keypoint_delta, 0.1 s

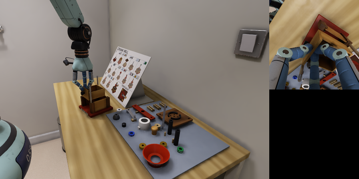R -233 297 718, -1 100 -2, 73 2 68, 0, tips 0 -11 146, 5 4 145, -5 4 146. Base. Camera 428, 1 39 92, 100 -3 0

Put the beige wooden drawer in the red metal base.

R500505498482500483522500521t500525484i472483475m528483474 B500500500
